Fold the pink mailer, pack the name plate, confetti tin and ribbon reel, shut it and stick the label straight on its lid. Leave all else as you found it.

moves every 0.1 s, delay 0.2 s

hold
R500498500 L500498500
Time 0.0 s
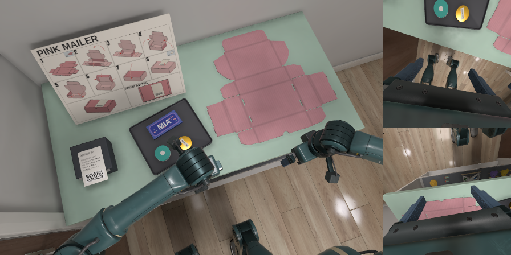C573 R584705293500600500408500461110e646631255 L504692273499600500592501538110e445652229

R500493500e500493500 L500493500e500493500
R500489500e500488500 L500489500e500488500
R500491500e500489501 L500491500e500490500
L500497500
hold
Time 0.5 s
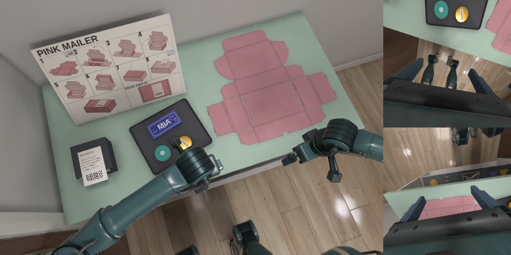C573 R584702293500600500408500461110e646629255 L504689273499600500592501538110e445650229

hold
hold
hold
B501498500
B502495499
B503491498
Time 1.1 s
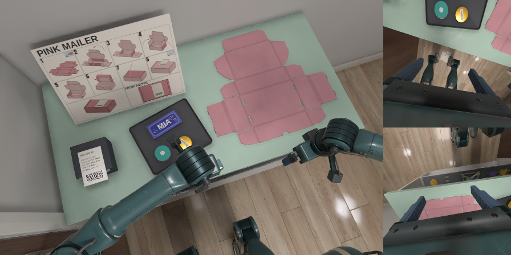C573 R584702293500600500408500461110e646628256 L504688273499600500592501538110e445649229

B504487496
B505483496
B507480495
B508477494
B509474493
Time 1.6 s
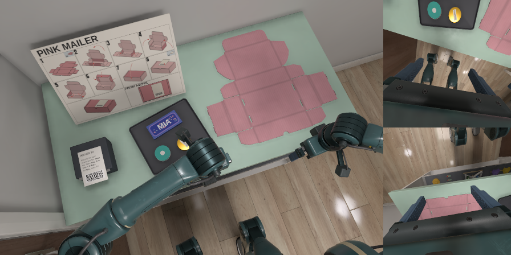C573 R590701297500600500408500462110e651628258 L510688278499600500593501537110e450649234

B510471493
B511468493
B511465492
B512464491
B512463491
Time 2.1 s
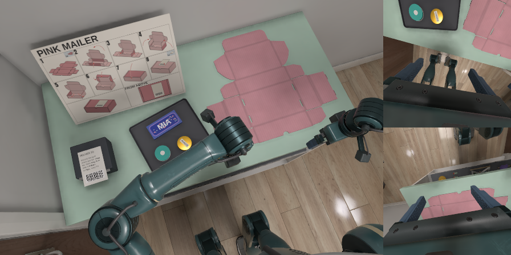C573 R605701307500600500407500464110e665628266 L525688290499600500594501535110e463649247

B513462491
B513461490
B513461490
B512461490
B512462491
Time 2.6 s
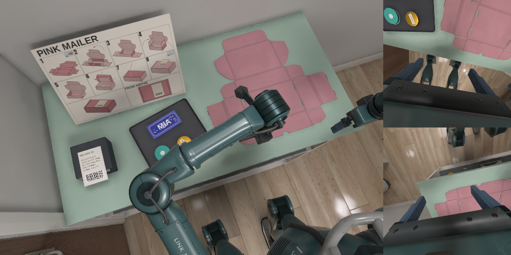C573 R626702319500600500405500468110e684628276 L546688305499600500595501532110e481649263

B513463491
B513464491
B512465491
B510468492
B509471493
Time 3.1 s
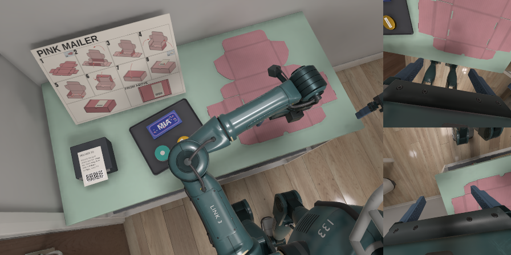C573 R647702330500600500404500471110e703628285 L566689319499600500596501528110e500649280

B509473494
B508476494
B507479495
B506483496
B505487497
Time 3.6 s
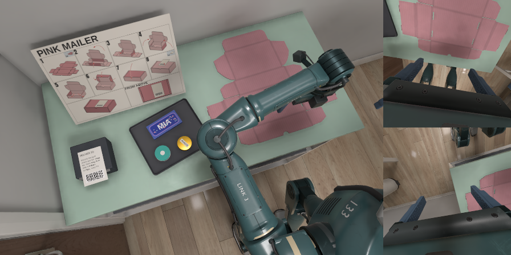C573 R663702337499600500404500473110e719628291 L581689328499600500597501526110e516649291

B503491497
B502494498
hold
hold
hold
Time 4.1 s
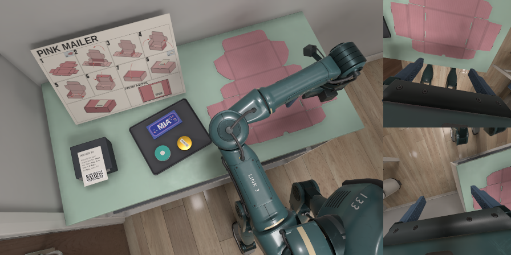C573 R669702340500600500403500474110e725628294 L587688332499600500597501525110e522649296

hold
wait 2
R501500500
R504499500500502500500
R507499500500503501500
R510499500501505501500
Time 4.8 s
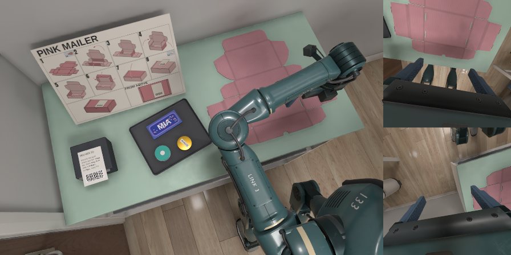C573 R669702340500600500403500474110e725628294 L587688332499600500597501525110e522649296

R512499499501506501500e510506489
R514499498500507502500e510507488
R515500498500508503500e512510486
R515501497500509503500
R515503496500509503500
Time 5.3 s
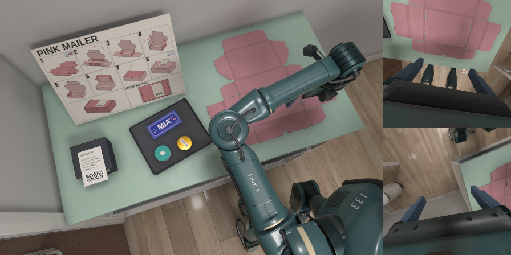C573 R674701340497600501401498483110e730631289 L587688332499600500597501525110e522649296

R514504495499509504500
R511506494498509505500
R508508494498509506500
R504510494498507506500e512529491
R498512494497506506500e510534497
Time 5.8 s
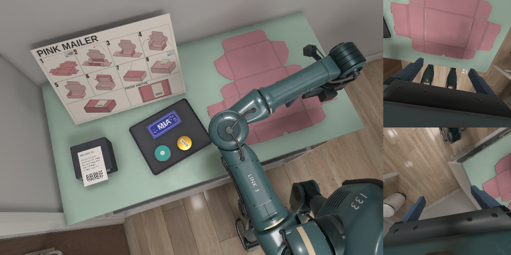C573 R682703337489599501401489500110e738641282 L587688332499600500597501525110e522649296

R493513495497505507500e507534500
R488512496497503507500e505535503
R483511496496501506500e501534510
R478511496496499505500
R475510497497497504500e495532518 Le500501500
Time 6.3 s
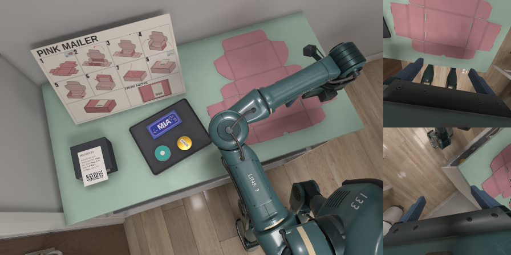C573 R680709335477597498403477512110e742658280 L587688332499600500597501525110e522649296

R472507498498495503500e492529522
R470503499498494502500e488521527
R469502499499493500500e487516528
R470500499500492499500e484513529
R471499498501492498500e482509529
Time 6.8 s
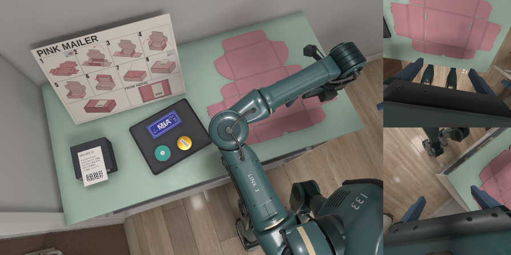C573 R666713333471595490404471507110e739674291 L587688331499600500597501525110e522649297

R473497498501492496500e482503529
R476496499503492495500e481499528
R479495500503492494500e480495527
R481495499504492494500e481492524
R484494500505493494500e482489521
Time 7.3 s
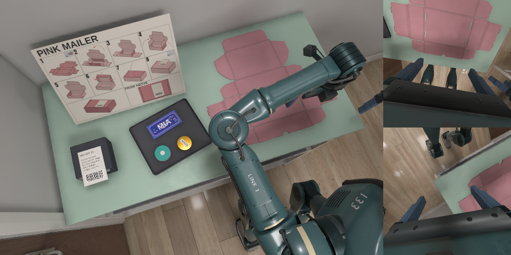C573 R652712332478597489403477492110e729678306 L587689332499600500597501525110e522649297

R487494500504494493500e483488519
R490495500504495493500e485487516
R492495501505496494500e486489513
R494496501504497495500e489489510
R495496501503497496500e491490508
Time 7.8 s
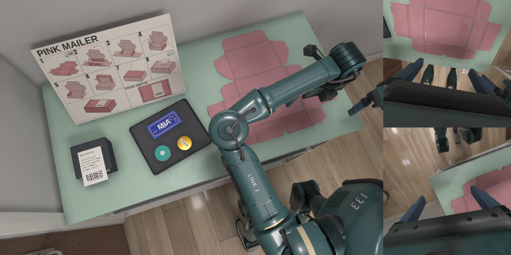C573 R644709332492599494403491479110e719672317 L587688332499600500597501525110e522649297

R496497501503498497500e492493506
R498498500502499498500e495496504
R499499500e497497502
hold
R500500500500500500500
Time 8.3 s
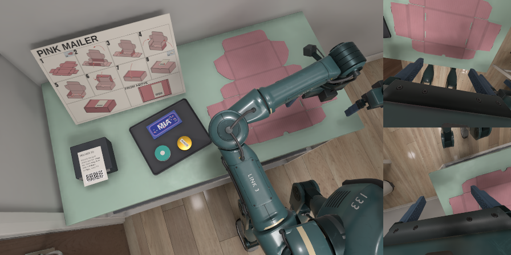C573 R641708332499600500403499474110e714668321 L587688332499600500597501525110e522649297

hold
hold
R494502512500519500460 L476512492499499502488
R489504523500538500460 L452524485498498503500
R485506527500545499460 L440530482498498503500
R485506526500546499460 L442529481498498504488
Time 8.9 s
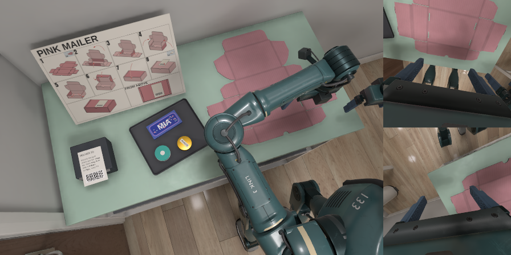C573 R640708336499600500400499493101e713667322 L580692329497600499597503526105e519650295

R486506526500546500462 L444531481497498504500e461514466
R486505526501546500500 L445534482497498504500
R486506527501546500500e482499509 L447538483498499504500
R486508526501545500460e483498508 L449540483498499504500
R486509527501546500460 L450541483498498504500
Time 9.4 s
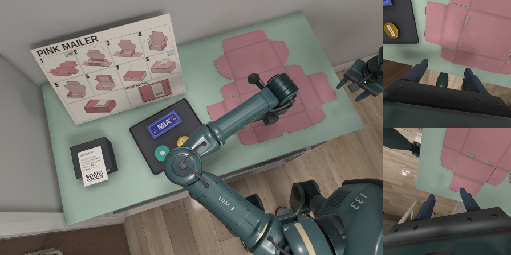C573 R633711348500600500423500564061e703669328 L553707320492600495595509529088e497659278

R486510526501546501460 L454538485498498503500
R486512526501546501466 L471524491499499502500
R487513526501546501500 L490508497
R487514526502546501500
R486515525502546501500
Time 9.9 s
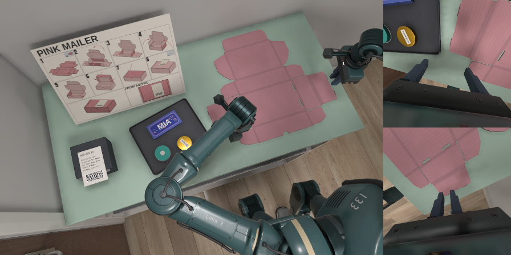C573 R624716364500600500507500600011e693670333 L529726312487599492594515531088e486668261

R486515525501545501500 L500500500
R486515526501546501500
R487516525501546500500
R488515523502543500500
R492509515502526500500
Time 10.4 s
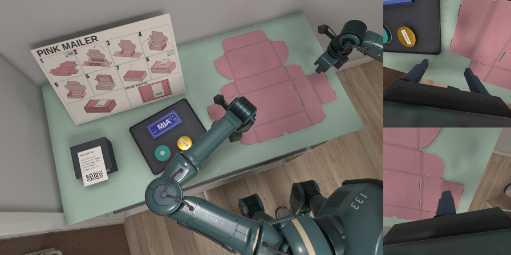C573 R617724378499600502580500560000e681673335 L529726312486599492594515531088e486668260

R498503506501509500500
hold
hold
R500518502 L501518503
R500535504 L502535505
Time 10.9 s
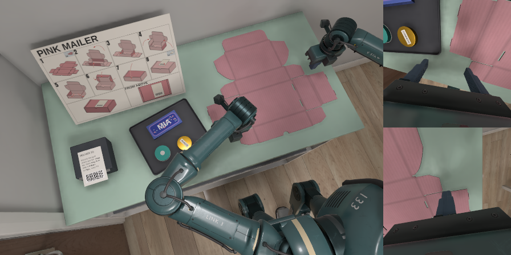C573 R614727383500600503595499532000e674675336 L529726312486599492594515531088e486668260

R500534503 L502533504
R499520501 L501520501
R499509499 L500508500
hold
R499509499499500500500
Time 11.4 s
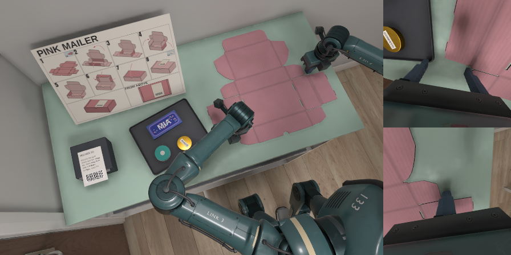C573 R614738385499600504595499532000e672680336 L530737314487599493594515531088e487672263

hold
L500505500
R499506496 L502503504
R500503493500501500500 L504501507498501502500
R505502487499502500500 L505501507499502501500
R512502483499504500500 L506501504500504501500
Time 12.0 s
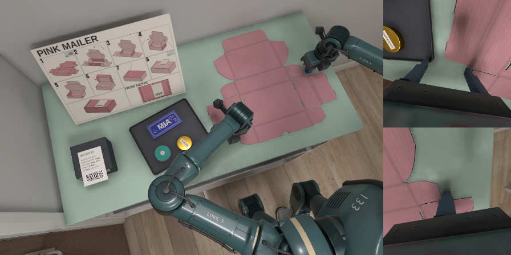C573 R614738385499600504595499532000e672680336 L530737314488599492594514531087e487672262

R519502481499506500500 L507501501501505501500
R521501479499506500500 L509501500500506501500
R520501480499506500500 L510502499500506500500
R516500484500505500500 L508501499500506500500
R511495493 L504496496
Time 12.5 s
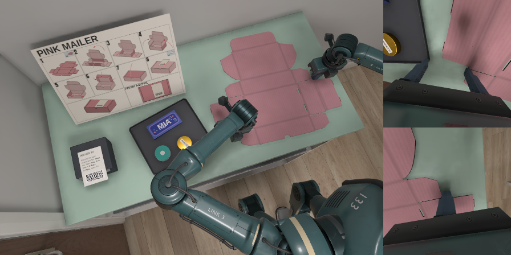C573 R621738376499600504597500524000e684680334 L533737316486599493596516523087e488672265

R506490505 L502490499501502500500
R497487526506500501500 L509486527509503499500
R490489543513500502500 L521485558517505498500e515492526
R486493552516500503500e481494506 L529488573521506498500e521496533
R486497553517500503500 L530492576523506498500e524502532
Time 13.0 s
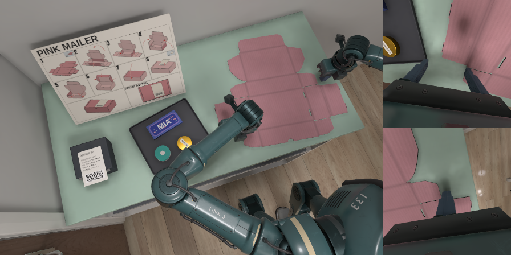C573 R625734377499600508598500519000e689679333 L536734319486599500597514518088e489671267

R486503548516500503500 L530498576524506498500
R488512539513500502500 L530502576524506498500
R492515523508500501500 L531504576524507498500
R496513508 L530504575524507498500
R499508501 L528508569522506499500
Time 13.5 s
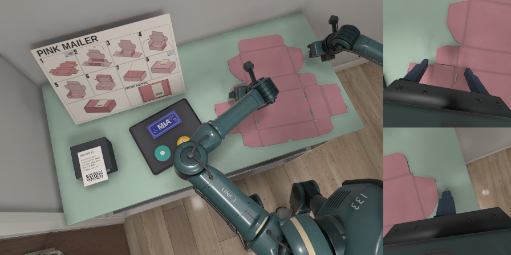C573 R618734402494594534598500519000e678679335 L551731359491591540599505511088e502673284

L525513560520505499500
R500506500 L515516537513503499500
R500506500500500500500 L505514513
L500508502
hold
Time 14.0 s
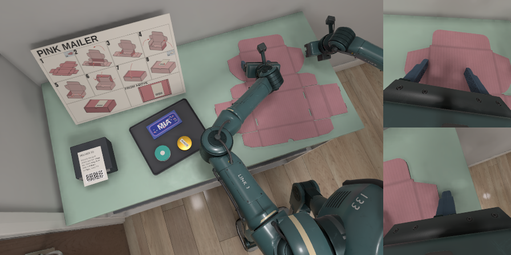C573 R617737404493593537598500519000e677680335 L565736391498573569600500502088e519682295

hold
R495504500 L501507503
R491502501 L502509505
R489501501 L502510504499501500500
R492500500500500501500
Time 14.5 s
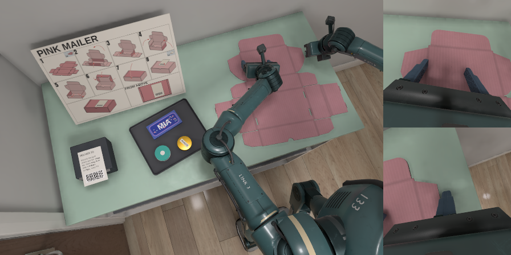C573 R617737404494593537598499519000e677680335 L565737392499571570600500502088e519683296

R495497500499500504500
R494493500499500507500
R492491500498500513500
R491492499496499519500
R490493498495499524500 L501510500
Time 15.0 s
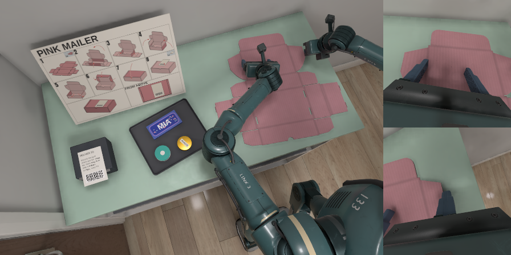C573 R615734404489592536598505518000e676680335 L565737393499571570600499502088e520683296

R488492497495499526500
R486492497496500525500
R485494497496500523500
R485497497496499519500
R488500497496499515520 L501508500
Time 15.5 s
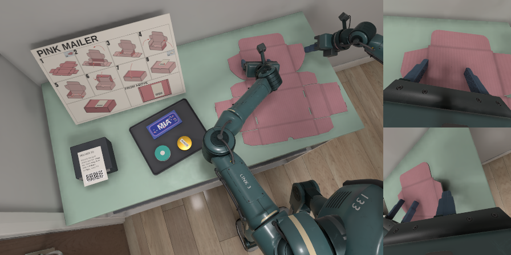C573 R612729404452582530588545516000e687685332 L565737393499571571600500502088e520683296

R502502500497499514500 L501501500
R518500504497500515529 L502493495
R518500503498501513500 L507491470
R507501500500501509500 L511494442
R500502498500501507500 L512497429
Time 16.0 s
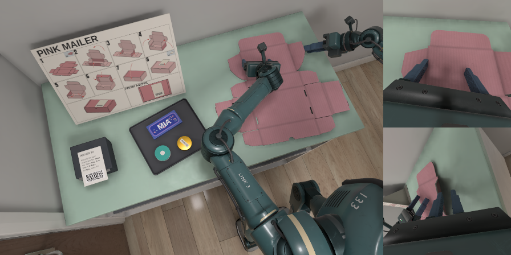C573 R613729404430567525571569513024e692692329 L566735391499572570600500501088e519682296

R501502499500501507500 L513498428
R502503499500501507500 L514498427499500501500
R501503499500502506500 L514500428
R501503499500502506500 L512505432
R501503499500501506500 L510510441
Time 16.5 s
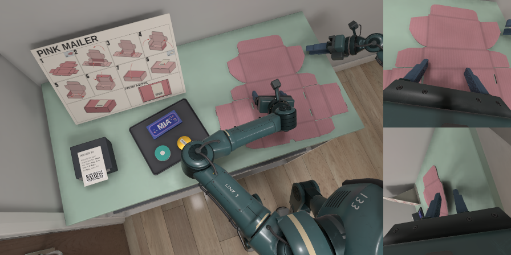C573 R614730404422558526562578512030e696697325 L573733353499572570600500501088e505682286

L506513464
R500501500 L502514486
L500512498
L500513500
hold
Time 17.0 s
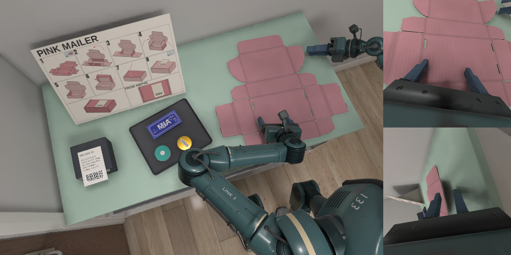C573 R615730403419553527557581511030e697700323 L577736333500571571600499501088e503688282

hold
hold
L500513500
R500502502
hold
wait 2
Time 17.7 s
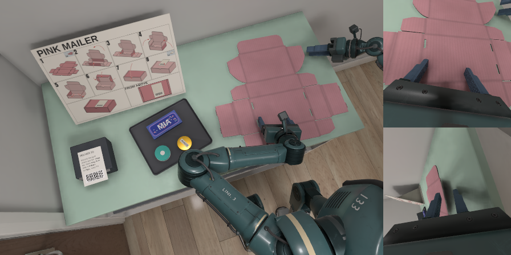C573 R615731403419553527557581511030e696700323 L577736333500570572600499501088e503688281

R486503499500499501500
R473505497500498501486
R474507497
R482507497500499499481
R488502499
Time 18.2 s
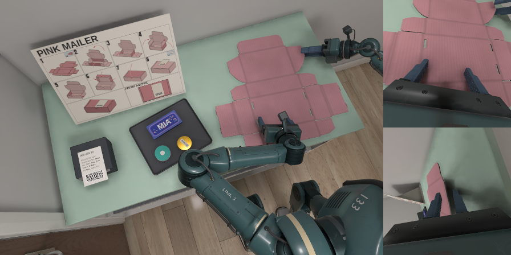C573 R608732402418552526556582513024e693701324 L577736333500570572600499501088e503688281

R489496498502500501500
R494489497506499503500
R499481495511498505500
R501473492516496507500
R503469487519493509500
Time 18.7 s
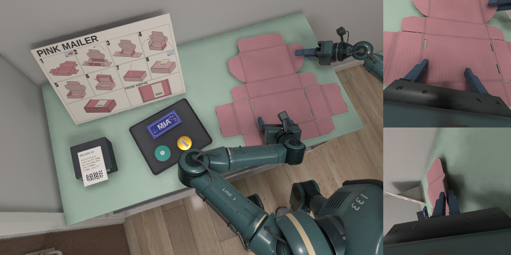C573 R603729400417548528554582518009e691702325 L577736333500570571600499501088e503688281

R504468481524491511500
R505469477528489512500
R506472472530486512497
R507476468531484511508
R506481464532482510500
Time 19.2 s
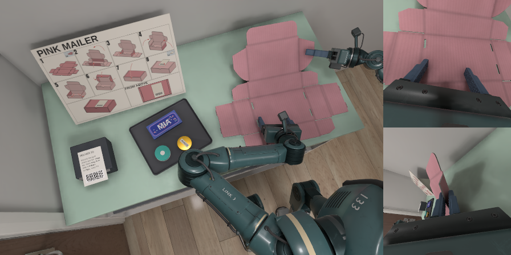C573 R605713391407520530534573559009e701708316 L577736333500570571600499501088e503688281

R508486463533481508500
R507491462533480505500
R507495461534479502500
R507500461536477499500
R507505462537476497500
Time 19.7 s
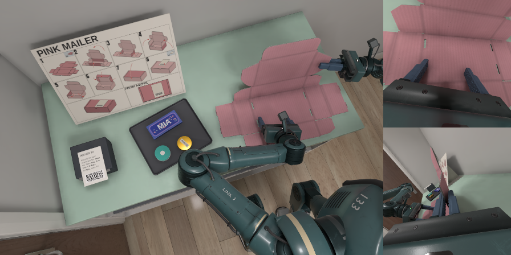C573 R610704371400496502501525597009e701720306 L577736333500570571600499501088e503688281

R506510464537476493500
R506514465538477490500
R505516469536479488500
R504517475533482487500
R503516481529485488500
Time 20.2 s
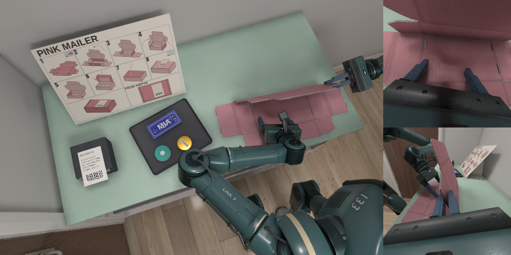C573 R614708352408518465461461583008e702717308 L577736333500570571600499501088e503688281

R502514486523488490500
R501509492513493494500
R500502500501498498500
R497491514481503502500
R494480528462508505500
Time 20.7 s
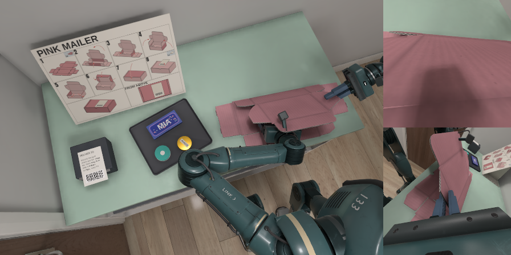C573 R615714344421548462439440552008e705713310 L577736333500570571600499501088e503688281

R492479540451513508500
R491483546447518508500
R490491548450520503500
R491496548454521497512
R496502544461522491500
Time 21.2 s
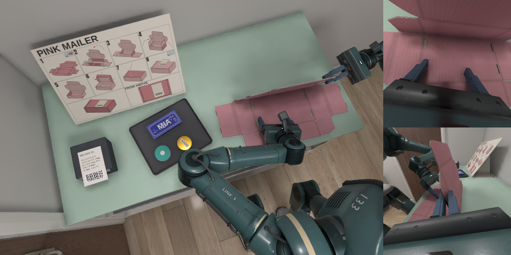C573 R612704361409507459459489591008e694713316 L577736333500570572600499501088e503688281

R503505539467523488515
R515508533476520486500
R526512526485515485477
R533525517495509485500
R534539509502503484500
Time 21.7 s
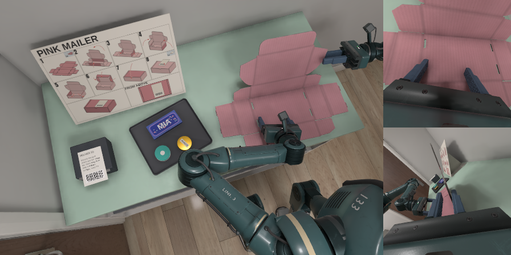C573 R614706380401510491497547588022e697711316 L577736333500570572600499501088e503688281

R521552505503500481500
R503554503502500479500
R483544493503501481500
R471528483505502487500
R479513485504501494500
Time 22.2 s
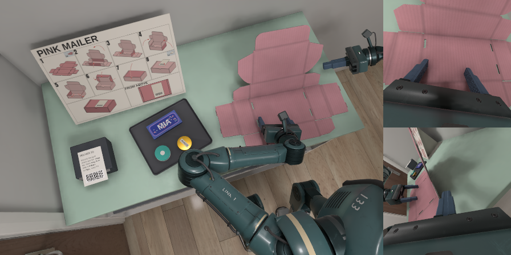C573 R623728384409542497517543589000e703707316 L577736333500570571600499501088e503688281

R493504495
hold
hold
R499501501
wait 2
R499502501
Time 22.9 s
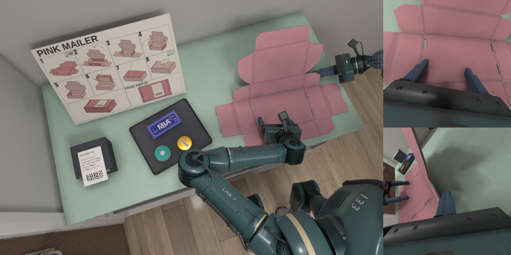C573 R616733378413550500522537590000e703708315 L577736333500570572600499501088e503688281

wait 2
R501497494500500500510
R502494488501500500527
R501494488
R499497490502499500531
R494498491502498501500
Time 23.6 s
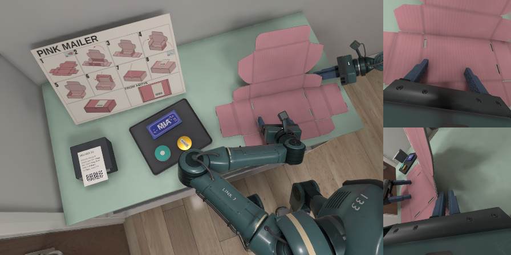C573 R617731375413549501522536591014e706708313 L577736333500570572600499501088e503688281

R490498491502497502517
R485499492501496502500
R482499494500495502500
R481501496500493503500
R482501497501492503491
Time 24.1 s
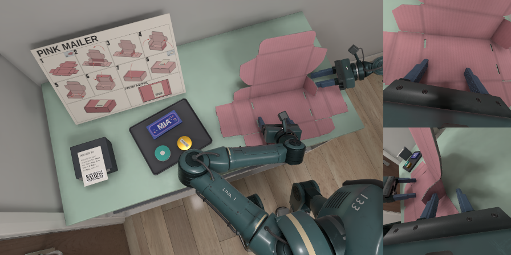C573 R612729370412547498516534593044e707709312 L577736333500570572600499501088e503688281

R484502499501492503500
R485502500502492504481
R486502498505491505500
R486501495509491505483
R491501496512492504500
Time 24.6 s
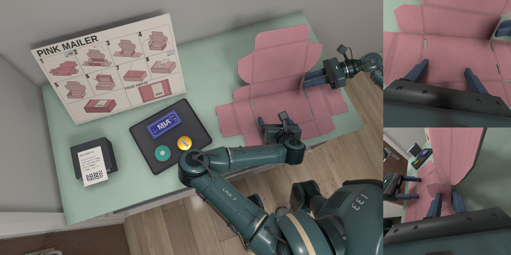C573 R604730369410542486500532595023e698711315 L577736334500570571600499501088e503688281

R495501498513493504500
R497501499509495503500
R498501500503499501517
R503501500499503499500
R511501500496506498523
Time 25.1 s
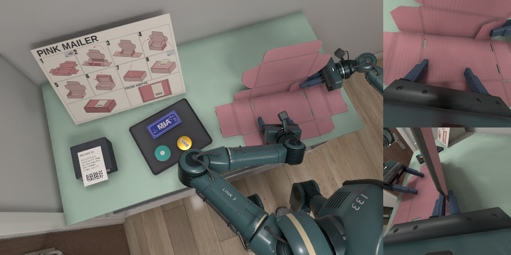C573 R601730367409538482487514598010e695713316 L577736334500570571600499501088e503688281

R523500504494510497500
R533498505493512495468 L500511500495500501500
R541490491497506492500 L499500503487498500500
R542482472503497487500 L498490508477496500500
R528481452508490477500e535470492 L497487515470496500500
